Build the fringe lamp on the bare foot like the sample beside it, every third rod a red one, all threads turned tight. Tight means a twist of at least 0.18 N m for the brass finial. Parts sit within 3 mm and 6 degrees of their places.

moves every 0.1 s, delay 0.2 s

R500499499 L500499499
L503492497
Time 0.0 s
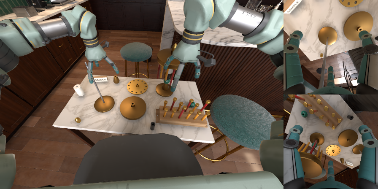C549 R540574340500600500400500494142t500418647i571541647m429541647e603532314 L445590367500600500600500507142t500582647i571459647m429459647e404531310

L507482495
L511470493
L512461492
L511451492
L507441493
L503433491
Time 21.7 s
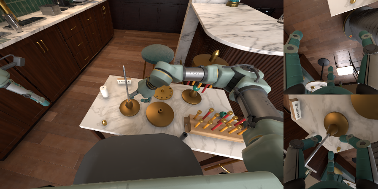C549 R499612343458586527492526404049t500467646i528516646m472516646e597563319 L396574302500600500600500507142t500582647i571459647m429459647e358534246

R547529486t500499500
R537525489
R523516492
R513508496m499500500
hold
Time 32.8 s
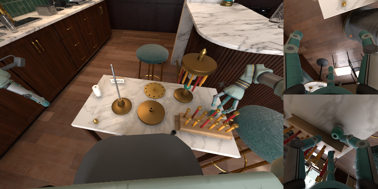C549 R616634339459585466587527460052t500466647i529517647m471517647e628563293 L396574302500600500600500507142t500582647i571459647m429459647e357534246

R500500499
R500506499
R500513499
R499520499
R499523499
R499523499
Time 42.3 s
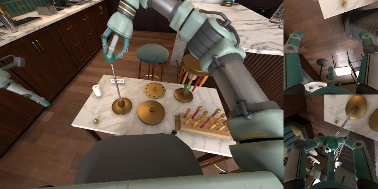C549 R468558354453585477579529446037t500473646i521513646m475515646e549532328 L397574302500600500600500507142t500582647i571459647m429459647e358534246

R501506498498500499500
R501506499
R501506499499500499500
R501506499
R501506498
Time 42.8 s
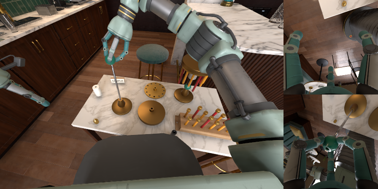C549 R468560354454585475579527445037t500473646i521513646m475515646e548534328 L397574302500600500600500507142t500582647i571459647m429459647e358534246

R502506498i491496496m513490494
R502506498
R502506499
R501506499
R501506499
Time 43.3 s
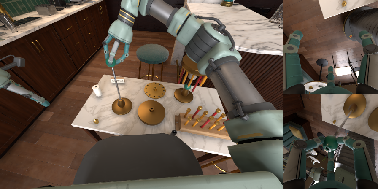C549 R468563354454585475579526445037t500473646i521513646m475515646e549535329 L397574302500600500600500507142t500582647i571459647m429459647e358534246

R501506498
R502506498
R502505498
hold
hold
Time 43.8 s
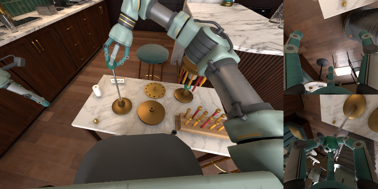C549 R468566354454585475579526445037t500473646i521513646m475515646e549537329 L397574302500600500600500507142t500582647i571459647m429459647e358534246

R501500498
hold
hold
R501512498
R501525498
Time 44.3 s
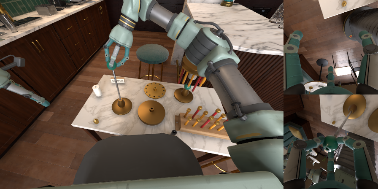C549 R468567354454585475579526445037t500473646i521513646m475514646e549538329 L397574302500600500600500507142t500582647i571459647m429459647e358534246

R501540498
R501548498
R501554498
R501556498
R501557498
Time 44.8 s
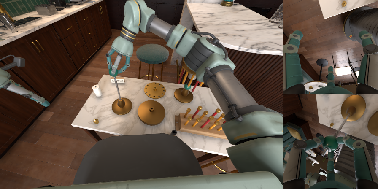C549 R468581354454585475579526445037t500473646i521513646m476514646e551547330 L397574302500600500600500507142t500582647i571459647m429459647e358534246

R501557498
R501557498e498541497
R501557498
R501558498
R501556498500500500500
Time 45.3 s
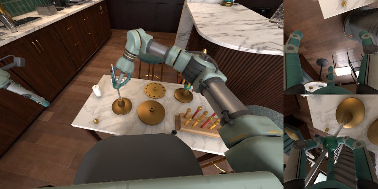C549 R468604354454585474579526445037t500473646i522513646m476514646e553562330 L396574302500600500600500507142t500582647i571459647m429459647e358534246

R501550498
R501541498
R501531498t499510497i491496497m512490495
R501522498t499507498i493497498m509492496
R501513498t500503499i498499499m503497499
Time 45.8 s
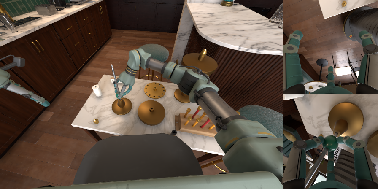C549 R468623354454585474579526445037t500473646i522512646m476514646e552574327 L396574302500600500600500507142t500582647i571459647m429459647e358534246

Rt500499500i500501500m499500500
R501502498t500498500i502501500m498501500
Rt500497500i502502500m497502500
Rt500496500i503503500m496502500
Rt500495500i506504500
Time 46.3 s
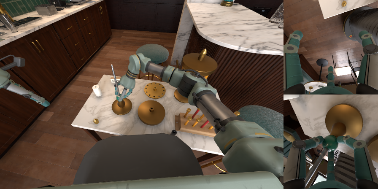C549 R468626353454585474579526445043t500470647i524513646m474515646e552576327 L396574302500600500600500507142t500582647i571459647m429459647e358534246

hold
Rt500498500m498501500
hold
hold
R501497499
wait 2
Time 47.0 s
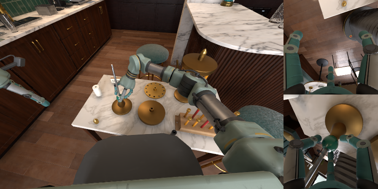C549 R468627353455585474579526445054t500465647i530517646m470518646e552576327 L397574302500600500600500507142t500582647i571459647m429459647e358534246

R501498499
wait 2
R503484501
R506469502
R510448504
R514436505
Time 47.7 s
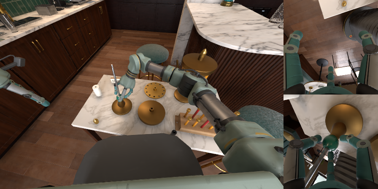C549 R468623354455585474579526445054t500465647i530517646m470518646e552574327 L397574302500600500600500507142t500582647i571459647m429459647e358534246

R519428504
R525427503t500504500i497498500m503498500
R536437499499496500500t500505500i496498500m504498500
R545449495499491501500t500505500m504498500
R554468490498484501500t500504500i496498500m504498500
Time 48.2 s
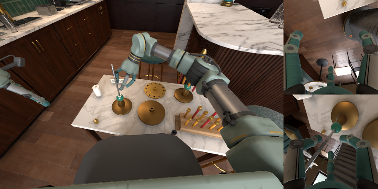C549 R475598356455585474580526445049t500468647i528516646m472516646e559558330 L397574302500600500600500507142t500582647i571459647m429459647e358534246

R560484487497479502500t500503499i497498499m503498499
R565499482496476502500t500506498i493496498m507496498
R568509479496475502500t500501500i499499500m501499500e539502492
R569516473496474502500t500503499i496498499m504498499
R567520467496474502500t500498501i503501501m498501501
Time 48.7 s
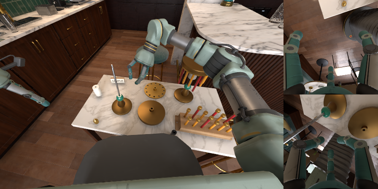C549 R498591351461583461590526466035t500475645i522513645m478513645e574552328 L396574302500600500600500507142t500582647i571459647m429459647e358534246

R564522461497474502500t500498501i502501501
R559522455497474502500
R554522448497474502500
R549522443496474502500
R544521439496475502500
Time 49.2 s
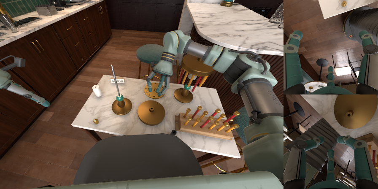C549 R522600336475581446596528498039t500472647i524514646m476514646e591555323 L396574302500600500600500507142t500582647i571459647m429459647e358534246

R540521437496475502500
R535522441497474502500
R530526447497475502500
R524538457497481501500
R520549465
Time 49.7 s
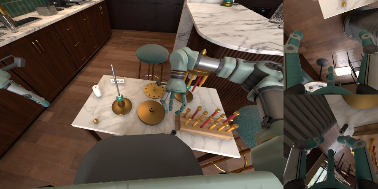C549 R538609314493578437591531529039t500472647i524514646m476514646e603559316 L396574302500600500600500507142t500582647i571459647m429459647e358534246

R514553476
R508547486
R504531494
R501517498
hold
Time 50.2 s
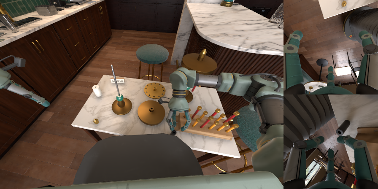C549 R543627305499576435587532537039t500472647i524514646m476514646e606568313 L396574302500600500600500507142t500582647i571459647m429459647e358534246

R500501499
hold
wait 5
R501507499
R501516499
R501524499
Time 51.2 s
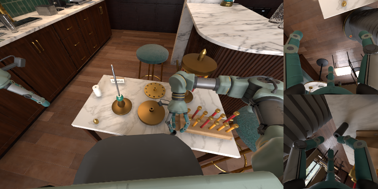C549 R543629305499576436587532537039t500472647i524514646m476514646e606569313 L396574302500600500600500507142t500582647i571459647m429459647e358534246

R501528500t500504500i497498500m503498500
R501527500t500505500i496498500
R501525500t500505500m504498500
R500516499t500505500i496498500m504498500
R500509499t500505500i496498500
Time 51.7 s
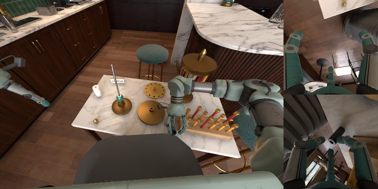C549 R543638305499576435587532536033t500476647i521512646m478512646e604574312 L396574302500600500600500507142t500582647i571459647m429459647e358534246

Rt500505500m504498500
Rt500499500i496498500m499500500
Rt500503498i498498499m504497498
Rt500507497i495496497m509495496
R501499499t500511495i492495495m512493494
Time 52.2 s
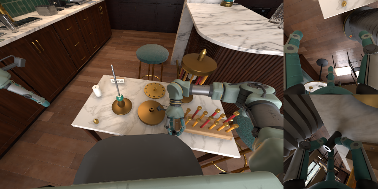C549 R543641305499576435587532537026t500479647i516510646m480512647e604576312 L396574302500600500600500507142t500582647i571459647m429459647e358534246

Rt500510496
hold
Rt500508497i494497498
Ri495497498m510492495
hold
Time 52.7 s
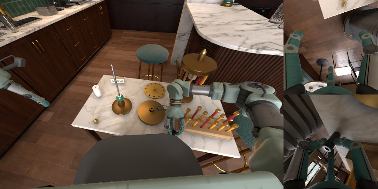C549 R543641305499577436587532537022t500481646i514508645m482511646e604575312 L396574302500600500600500507142t500582647i571459647m429459647e358534246

R501497499
R501485499
R502470500
R503451505
R505437510i496498498m509490495
R507429516
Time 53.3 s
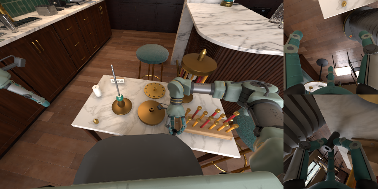C549 R544635305499577436587532537021t500481646i514508644m482512646e605572312 L396574302500600500600500507142t500582647i571459647m429459647e358534246

R509426519
R510425520e502456504
R510427520
R509435517
R507448514t499509496i497499499m509490495
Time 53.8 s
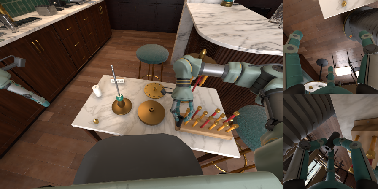C549 R547607313499577436587532537021t500481646i514508644m482511646e607555314 L396574302500600500600500507142t500582647i571459647m429459647e358534246

R505466508
R503482504
hold
hold
hold
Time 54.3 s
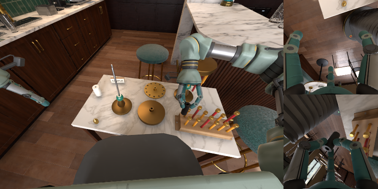C549 R548593317499576436587532537021t500481646i513508644m481511646e607545314 L396574302500600500600500507142t500582647i571459647m429459647e358534246

Ri498499500
hold
R500496499e498496501 L501495499e500495502
R500489499e498490501 L501489499e500489502
R500481499e498481501 L501480499e500480502
R501473499e499474501 L501472499e501473502
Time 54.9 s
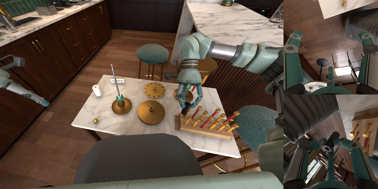C549 R548593317499576435587532537021t500481646i514508645m481511646e607545314 L396574302500600500600500507142t500582647i571459647m429459647e358534246

R501467498t499509496i499500499m509489494e499470501 L501466498e501470502
R501465498e499469501 L501465498e501469503
R501465498e499468501 L501465499e501468503
R501467499e498468501 L500467499e501468502
R501471499e498471501 L500470499e501470502
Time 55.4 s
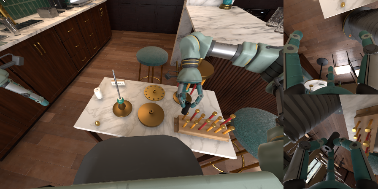C549 R548592316499576436587532537022t500481646i514509645m481511646e607543314 L396572302500600500600500507142t500582647i571459647m429459647e358532246

R501473499e498474501 L501473499e501472502
R500475499e498476501 L501474499e500474502
R500474499e498474501 L501474499e500473502
R501472499e498473501 L501472499e500472502
R501471499e499472501 L501471498e500471502
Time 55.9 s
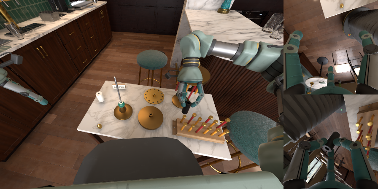C549 R548591316499576436587532537022t500481646i514509645m481511646e607543314 L396572302500600500600500507142t500582647i571459647m429459647e358532246

R501471498e499471501 L501470498e500470502
R501472498e499471501 L501471498e500470502
R501476499e498474501 L501476499e500472501
R501484499e498482501 L501483499e500480501
Rt499509496i500500501
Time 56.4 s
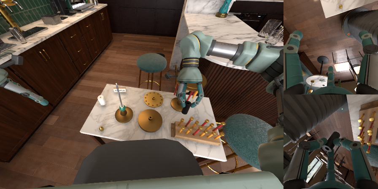C549 R548592316499576436587532537022t500481646i514509645m481511646e607544314 L396573302500600500600500507142t500582647i571459647m429459647e358533246

hold
hold
hold
B501503501
B504510506
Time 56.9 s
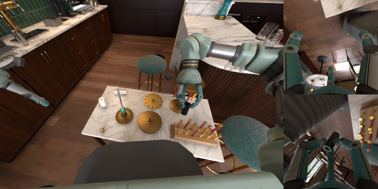C549 R548593317499576436587532537022t500481646i514509646m481511646e607545314 L396574302500600500600500507142t500582647i571459647m429459647e358534246

B508522512
L496500500 B512534519
B516544525
B519553530
B521559533
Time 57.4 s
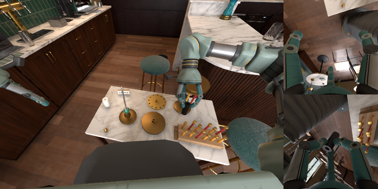C549 R547593317498577436587533537022t500481646i514509646m481511646e600545317 L395573302499600500600501507142t500582647i571459647m429459647e352534246

B522563535
B522564536
B522563535
B521559533
B519552530
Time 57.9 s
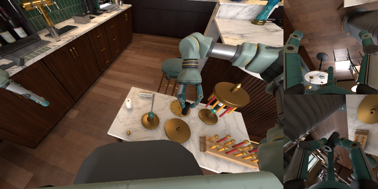C549 R548593316499576435587532537022t500481646i514509646m481511646e603545315 L396574302500600500600500507142t500582647i571459647m429459647e355534244

B516544525
B512535519
B508524513
B504511507
hold
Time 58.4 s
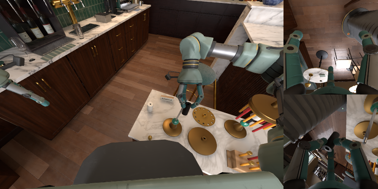C549 R549593316499576435587532537022t500481646i514509646m481511646e608545313 L397574301500600500600500507142t500582647i571459647m429459647e359533245

hold
hold
hold
hold
R496498499
